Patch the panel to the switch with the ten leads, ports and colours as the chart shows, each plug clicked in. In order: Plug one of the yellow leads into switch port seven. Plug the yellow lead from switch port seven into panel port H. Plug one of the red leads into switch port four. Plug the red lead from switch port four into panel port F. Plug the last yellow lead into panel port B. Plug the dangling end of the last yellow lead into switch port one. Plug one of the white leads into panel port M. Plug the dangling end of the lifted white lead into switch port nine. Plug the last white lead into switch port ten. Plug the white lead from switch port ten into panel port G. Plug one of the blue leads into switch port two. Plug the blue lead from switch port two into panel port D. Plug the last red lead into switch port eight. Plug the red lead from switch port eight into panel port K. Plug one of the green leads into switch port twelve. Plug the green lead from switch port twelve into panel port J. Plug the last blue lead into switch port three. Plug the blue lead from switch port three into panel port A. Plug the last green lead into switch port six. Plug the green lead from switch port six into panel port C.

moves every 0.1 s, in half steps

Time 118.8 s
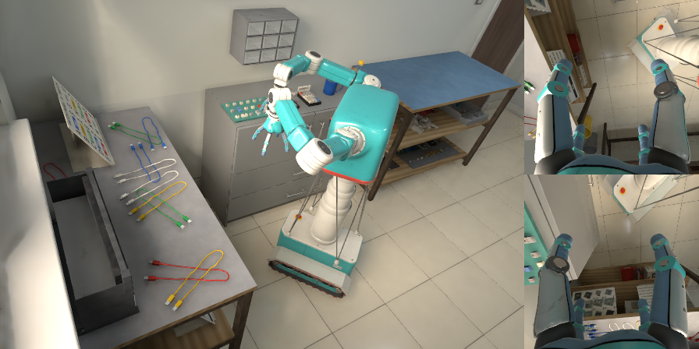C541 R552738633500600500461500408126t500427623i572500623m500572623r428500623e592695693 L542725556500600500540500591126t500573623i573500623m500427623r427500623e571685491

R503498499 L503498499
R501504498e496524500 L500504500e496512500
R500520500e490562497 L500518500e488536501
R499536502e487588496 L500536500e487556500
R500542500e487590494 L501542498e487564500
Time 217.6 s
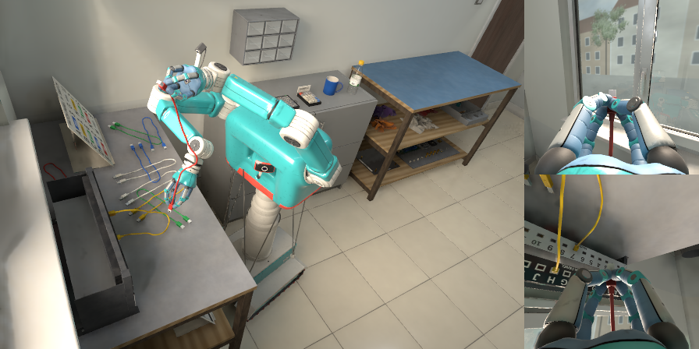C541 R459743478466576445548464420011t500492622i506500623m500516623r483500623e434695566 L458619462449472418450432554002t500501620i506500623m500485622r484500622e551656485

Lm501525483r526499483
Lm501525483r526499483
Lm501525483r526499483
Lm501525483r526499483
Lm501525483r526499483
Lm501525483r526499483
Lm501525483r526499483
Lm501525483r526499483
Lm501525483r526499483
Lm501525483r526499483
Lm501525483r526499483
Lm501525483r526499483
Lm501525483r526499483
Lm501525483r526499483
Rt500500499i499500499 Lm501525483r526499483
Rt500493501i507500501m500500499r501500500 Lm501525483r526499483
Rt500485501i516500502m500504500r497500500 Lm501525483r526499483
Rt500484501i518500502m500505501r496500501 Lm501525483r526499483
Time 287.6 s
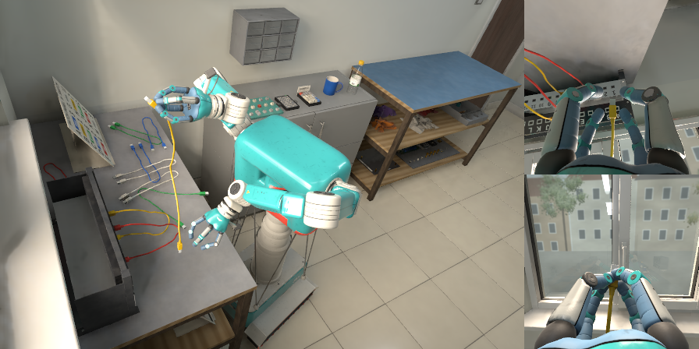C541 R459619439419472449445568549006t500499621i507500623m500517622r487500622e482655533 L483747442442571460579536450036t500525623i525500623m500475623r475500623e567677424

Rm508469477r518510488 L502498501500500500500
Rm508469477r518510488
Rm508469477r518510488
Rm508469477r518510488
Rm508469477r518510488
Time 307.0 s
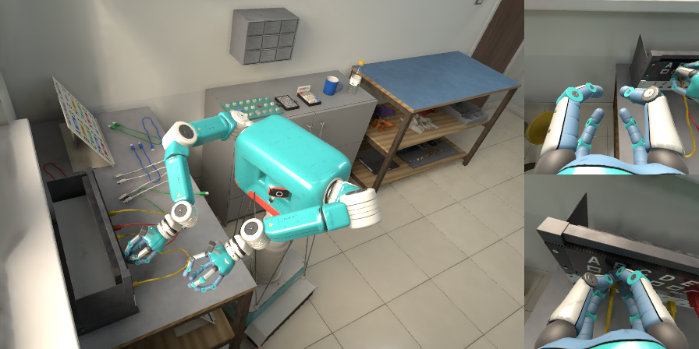C541 R436748422429554455479544587005t500501620i507500623m500519622r490500621e458699514 L485730395426553459433440544036t500525623i525500623m500475623r475500623e590668420

hold
hold
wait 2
R499498502 L508496502510494503500e511508492
R504498502 L517492502521486508500e526514484
R502498501 L530486502538474514500e538512483
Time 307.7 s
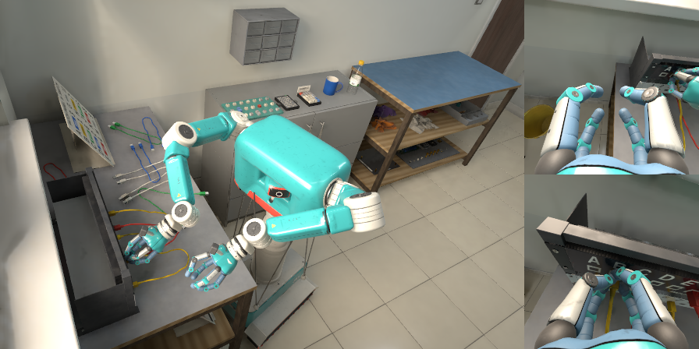C541 R436748422429554455479544587005t500501620i507500623m500519623r490500621e458699514 L488729395427555459432434532036t500525623i525500623m500475623r475500623e592670419

Rt500516488i471500477m500470481r524500482 L541480503555462520500e547504490
R500498500t500506496i489500494m500488495r509500495 L549478504564454523500
Rt500499500i501500500m500501500r499500500 L552476503568450525500
R500498500t500498500i502500500m500502500r498500500 L553476502569448523500
R502498501t500496500i502500499m500503500r497500500 L552478503567446522500
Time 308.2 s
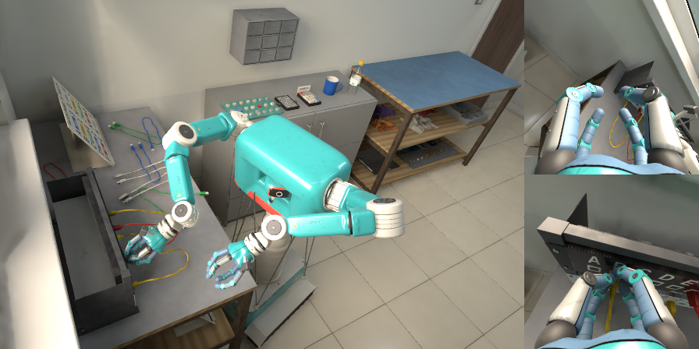C541 R436748422429554456479544587010t500499620i510500624m500522623r488500621e458700514 L501724396432563463452423457036t500525623i525500623m500475623r475500623e607671417

R505498503t500495500i503500499m500503500r496500500 L552478503565444521500
R508494506t500484502i511500500m500510500r487500501 L552476503565442521500
R519486512t500483503i510500500r484500501 L552476503564442520500e546500507
R529480519m500505500r490500501 L554476504564440520500e545500509
R539474524t500493501m500499500r498500501 L554476504562438520500e543502508
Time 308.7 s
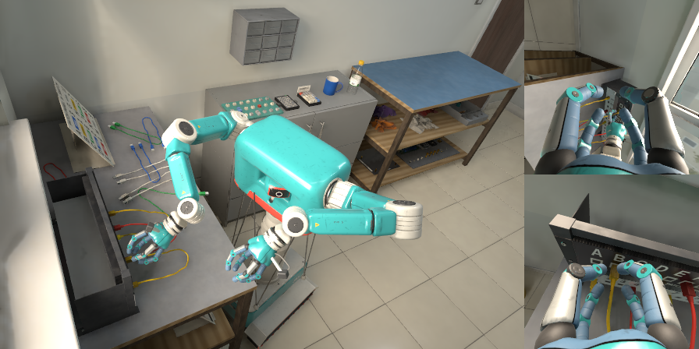C541 R440745425429554455479544587036t500481623i520500623m500530623r474500622e458697515 L515718396438571467506462408036t500525623i525500623m500475623r475500623e620672418

R548470529i502500500m500495500r504500501 L554478504560436519500e541506507
R559464534m500493500 L552478503560436519500e540506509
R561460544t500496500i504500500m500496500r499500500 L552476503559434516500
R541454561499500497500r498500500e490450538 L552476503559432516500
R514454579498498495500 L552478503555434514500
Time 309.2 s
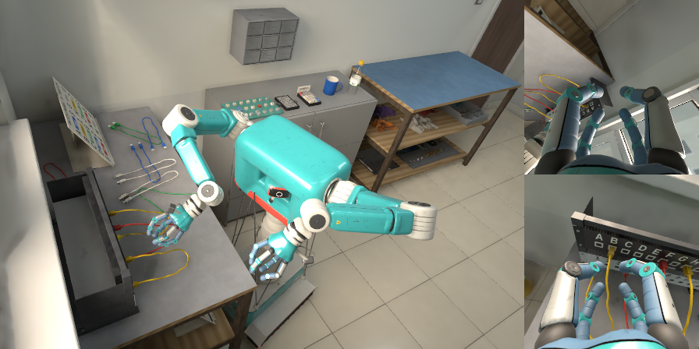C541 R453735437430555455479545587035t500476623i524500623m500525623r476500623e458686521 L530713397444578472563518425036t500525623i525500623m500475623r475500623e631674420

R485454598497496492500 L547480503549438513500
R464454607498494490500 L538480504541446512500
R455454612498494490500 L528486503529462505500
R455454612496496489500 L517490502517478502500
R455454612496496489500 L508494502508488502500
